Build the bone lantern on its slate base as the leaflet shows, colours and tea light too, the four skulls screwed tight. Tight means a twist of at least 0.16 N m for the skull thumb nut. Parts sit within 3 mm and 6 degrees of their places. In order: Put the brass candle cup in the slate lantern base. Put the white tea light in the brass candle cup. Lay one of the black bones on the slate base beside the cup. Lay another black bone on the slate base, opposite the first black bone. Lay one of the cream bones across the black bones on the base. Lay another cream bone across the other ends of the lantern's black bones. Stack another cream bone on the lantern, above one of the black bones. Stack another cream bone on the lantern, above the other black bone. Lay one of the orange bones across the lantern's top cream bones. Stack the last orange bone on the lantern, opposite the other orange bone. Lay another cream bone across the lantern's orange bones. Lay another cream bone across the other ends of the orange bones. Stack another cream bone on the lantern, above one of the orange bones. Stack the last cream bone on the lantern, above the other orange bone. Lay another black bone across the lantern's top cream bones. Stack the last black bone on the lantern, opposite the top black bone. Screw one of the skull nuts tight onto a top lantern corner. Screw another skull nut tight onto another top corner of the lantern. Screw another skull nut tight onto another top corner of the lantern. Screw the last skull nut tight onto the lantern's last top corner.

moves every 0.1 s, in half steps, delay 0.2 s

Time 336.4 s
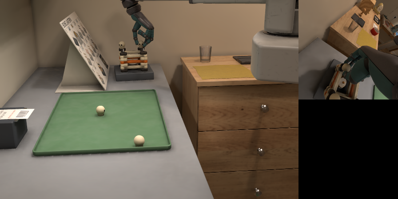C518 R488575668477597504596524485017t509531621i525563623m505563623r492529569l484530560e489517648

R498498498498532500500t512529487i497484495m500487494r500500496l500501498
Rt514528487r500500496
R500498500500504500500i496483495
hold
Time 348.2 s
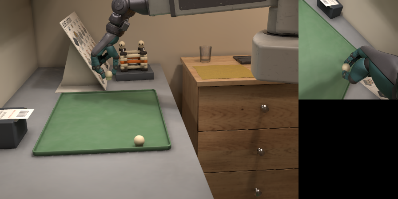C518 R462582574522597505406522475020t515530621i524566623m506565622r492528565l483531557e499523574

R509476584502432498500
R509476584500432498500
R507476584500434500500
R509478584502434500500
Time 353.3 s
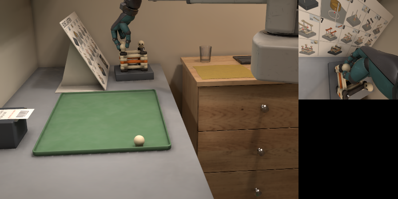C518 R470573645516597483432523570020t514530621i524566623m506565622r492529564l483531557e501516620

R502500500500622500500
R502500498500622498500
R502502498500622498500
R502502498498624498500
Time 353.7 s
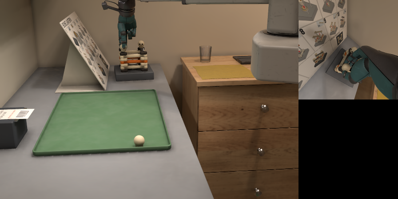C518 R470573645494597478523523595020t514531621i524567623m506566623r492529564l483531557e492516614

R502500496498622496500t503508498m500495499
R500500496498624496500
R500500496498624498500
R498500496498622498500
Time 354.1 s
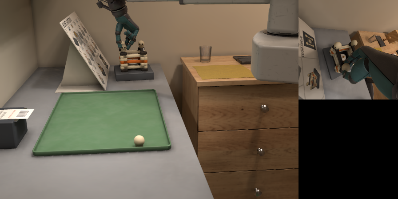C518 R470573645480597488583523551020t515530622i524566623m506565623r492529564l483531557e479516618

R498500496496622498500
R498500496496614498500
R498500498496574498500
R498500500498528500500
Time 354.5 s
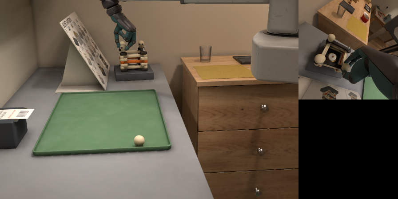C518 R470573644479597509590523462020t516530622i524566623m506565623r492529564l483531557e473516630

R500500500
hold
Rt501506498i499496499m500498499
Rt500502500i500499500m500499500r500500499
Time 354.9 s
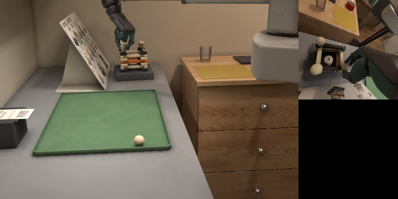C518 R470573644479597510588523458022t516529622i524567623m507565623r492529564l483531557e473516632

Rt500499500i500501500m500501500r500500499
Rr499500500
R500500500500498500500i500501500m500501500r499500500
Rt500499500i500501500m500501500r500500499
Rt500497500i500503500m500503500r500500499
Rt500495500i500504500m500504500
R500500502500492500500t500496500i500502500m500504500r500500501l500500501
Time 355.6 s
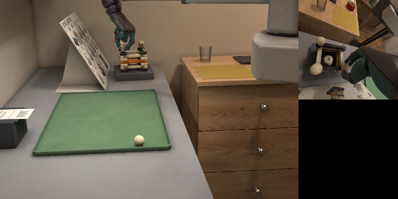C518 R470573644479597510588523458025t516527622i524569623m507567623r492529564l483531557e473516632

R500500504500450500500t500498500i500501500m500503500r500501505l500499505
R500500504500408500500r500501506l500499508
R500500504502386500500l500500506
R500500504502380500500r499500506l500500506
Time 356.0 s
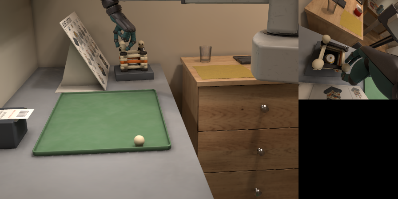C518 R470573645477597501597523490032t516524622i524571623m507571623r492530569l482531561e473516627

R498500504504378500500r499500505l500502507
R498498506504376500500t499500500r499500505
R498498504502376500500r500501503
R496500502502376502500r500501502
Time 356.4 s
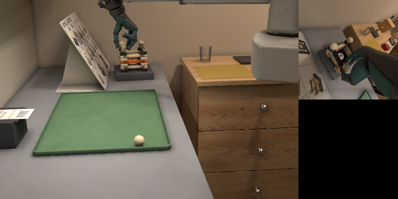C518 R470573645484597483569523569032t515523622i524571623m507571623r491530576l482532568e481516617

R496500502502378502500r500501501l500500502
R496498502504376502500
R494498500502378502500l500500501
R496500500502378502500
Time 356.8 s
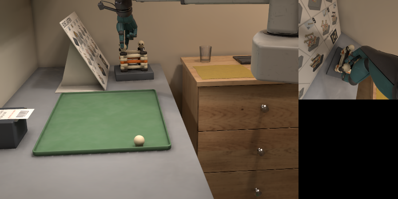C518 R470573645504597477488523597032t515523622i524571623m507571623r491531578l482532570e494516614

R496500500502378504500
R496498500500378504500
R496498498500378502500
R498500496500376502500
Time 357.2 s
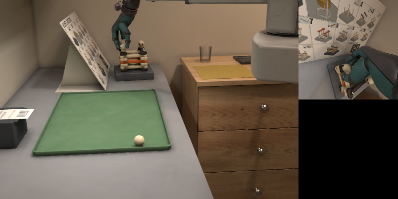C518 R469573645520597488418523552032t515523622i524571623m507571623r491531578l482532570e502516622

R500500496500376502500
R500500498500378502500
R500498498498380500500
R500500498498376500500
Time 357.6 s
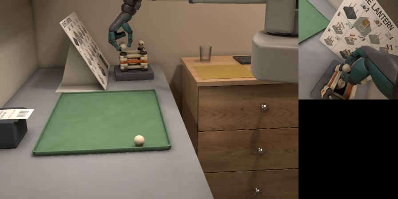C518 R469573645521597509408523468032t515523622i524571623m507571623r491531578l482532570e500516634

R500500498500376500500
R502500498500378500500
R502500498500378498500
R504500500500376498500
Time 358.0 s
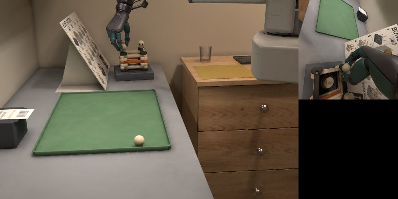C518 R469573645506597522467523408032t515523622i524571623m507571623r491531578l482532570e489516642

R502500500500378498500
R502498502500386498500t500502500i499499500m500498500
R500498500500428498500t500505500i499496500m500495500
R500500500500474498500t500505500m500495500
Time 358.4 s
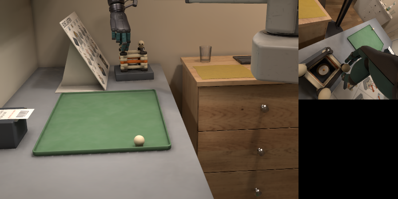C518 R470573645487597519550523417032t515524622i524571623m507571623r491531578l482532570e477516639

Rt500505500i500495500m500495500
Rt500505500i500495500m500495500
Rt500499500i500495500m500495500
Rt500503499i500498499m500499499
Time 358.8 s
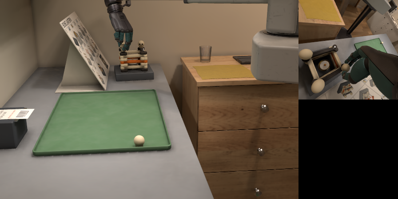C518 R470573644485597517560523423022t515528623i524566623m507565623r491531578l482532570e476516638

Rt501509497i500496499m500497498r500499497l501500499
Rt502516495i499494498m499494497r500499496l502499496
R500500500500502500500t502517494i499493498m499493497r500499496
R500500500500510500500t502516495i499492498m499492497r500499496l502499496
R498500500500548500500r500499496l502500496
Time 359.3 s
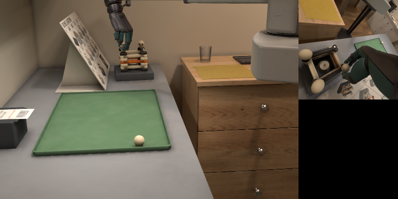C518 R469573645486597517559523423020t515529622i524565623m506564623r491531576l482531568e476516638

R496500500500592500500m500493498r500499496l501500496
R496498500498614500500r500499496l501499496
R496498500498622500500r500499496l501499496
R496500502498622500500r500499496
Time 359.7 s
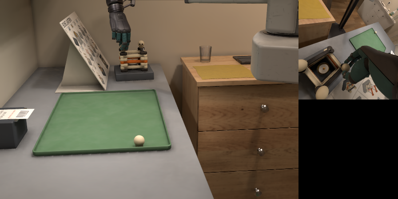C518 R469573645495597523520523405019t515530622i524565623m506564622r492529572l484531563e482516642

R496500502498622502500r500499496l500500498
R498500502498624502500i498492498r500499496l500501499
R498500502500624502500
R498500502500622502500r500500497l500501499
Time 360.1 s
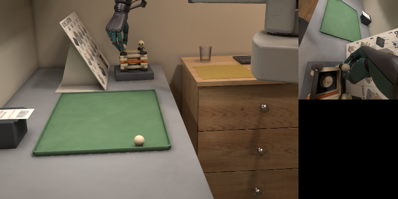C518 R469573645515597517438523425019t514530622i524565623m506564623r492528568l484530559e495516640

R500500502500622502500
R500500504500622500500
R502500502500624500500t505515495r500501497
R502500502500624500500
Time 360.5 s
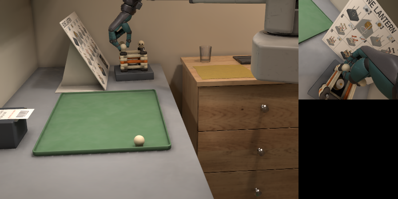C518 R469573645523597497403523512019t513530622i524565623m506564623r492528566l483531557e502516629

R502500502500622500500
R502500500502622500500
R502500498502622500500
R502500498500622498500
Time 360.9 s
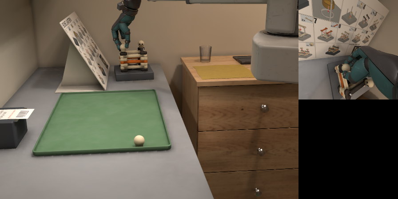C518 R470573645512597480450523583019t514530622i524566623m506564623r492529564l483531557e499516618

R502500498500622498500
R502500498500622498500
R502500496500622498500
R500500496498622498500
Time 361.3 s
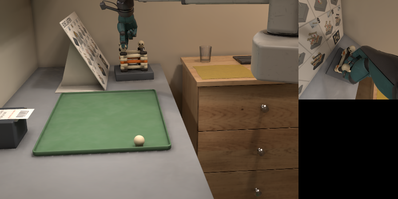C518 R470573645491597478533523591019t515530622i524566623m506564623r492529564l483531557e488516614

R500500496498624498500
R500500496498624498500
R498500496498624498500
R498500498496620498500
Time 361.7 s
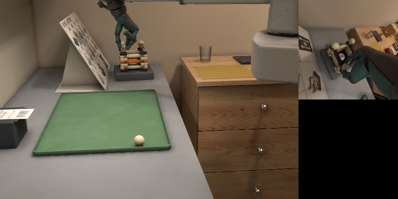C518 R470573645477597494592523530019t516530622i524566623m506564623r492529564l483531557e477516621

R498500498496614498500t501514496i498490498l501500500
R498500498498572498500
R500500500498528500500
hold
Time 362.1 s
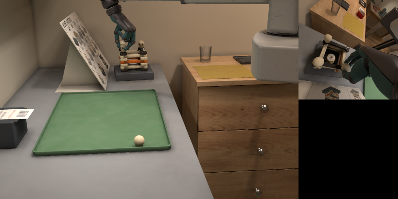C518 R470573644479597509590523462019t516530622i524566623m506564623r492529564l483531557e473516631

hold
Rt501511496i499493498m500495498
Rt500504499i500498500m500498500r500500499
R500500502500498500500t500499500i500501500m500501500r500500501
R500500502500490500500r499500500
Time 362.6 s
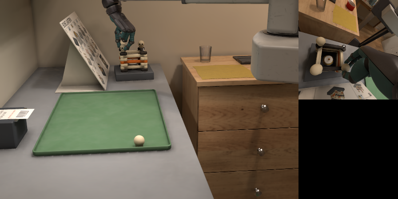C518 R470573645479597510588523458020t515529622i524566623m506563623r492529564l483531556e473516632

R500500502500450500500t500499500i500501500m500501500r499500500
R500502504502408500500t500499500i500501500m500501500r500500499
R500500506502384500500t500497500i500503500m500503500
R498500506502378500500t500495500i500505500m500507500r500500503l500499503
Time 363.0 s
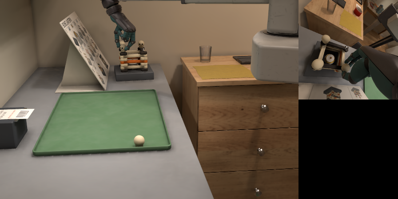C518 R470573645477597502597523490024t515528622i524568623m506565623r492529565l483531557e474516627

R498500504502378500500t500496500i500504500r499501506l499500505
R498500504504376500500i500502500l499501510
R496498504504378500500m500501500l499501507
R496498502502378502500r500501503
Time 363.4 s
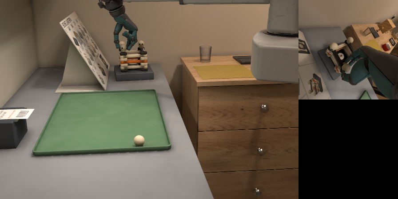C518 R470573645487597481560523577033t515523622i524572623m506572623r492530571l482531563e481516617

R496500502502378502500r500501503l500501502
R496500502502378502500r500501503l501501502
R494500500502378502500r500501503l501501502
R496498500502378504500r500501503l500501502
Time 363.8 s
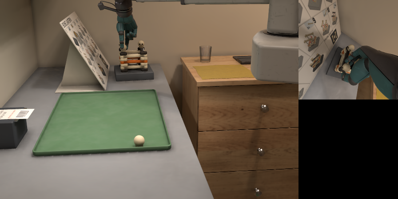C518 R469574645504597477489524597033t515523622i524572623m506572623r492531574l482532566e494516614

R496498498502378504500l500501502
R496498498502378502500r500500502l500500504
R496500498500376502500
R498500498500378502500l500500501
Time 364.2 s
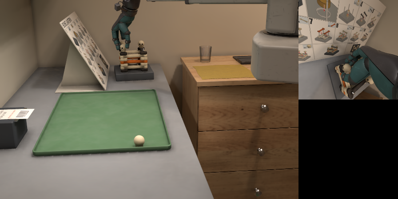C518 R469573645522597491412523542034t515523622i524572623m506572623r492531578l482532569e502516622

R500498498500378502500l500500501
R500498498498378502500
R500500498498378500500
R500500498500378500500
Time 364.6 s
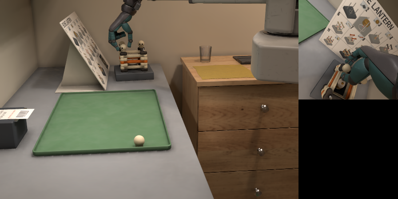C518 R469573645521597508408523468034t515523622i524572623m506572623r492531578l482532570e500516635

R500498496500376500500
R502500498498376498500
R502500498498378498500
R504500500500378498500
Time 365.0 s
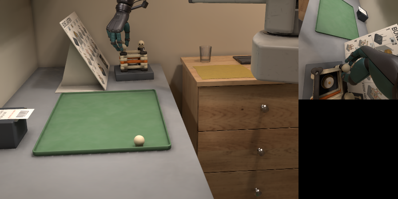C518 R469573645506597522468523408034t515523622i524572623m506572623r492531578l482532571e489516642

R504500500500376498500
R502500502500386498500t500502500i500497500m501498500
R500500500500428498500t500506500i500494500m501494500
R500498500500472498500i500494500m500494500
